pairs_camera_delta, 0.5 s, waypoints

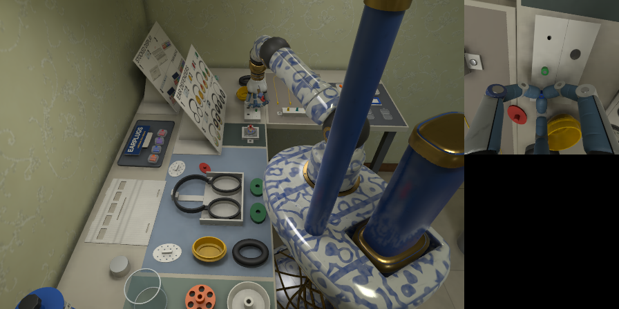R 110 -223 1435, 1 73 69, -91 -28 31, 6, tips 0 -11 132, 10 5 132, -9 5 132. Base. Camera 843, 0 -73 -69

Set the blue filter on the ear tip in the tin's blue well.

position x=+0 y=-13 z=-14 rotation rx=+0.0 ry=-0.4 rz=-0.3 grip=-6 thumb thumb_x=+0 thumb_y=+2 thumb_z=-1 index index_x=-4 index_y=-2 index_z=-2 middle middle_x=+4 middle_y=-2 middle_z=-2
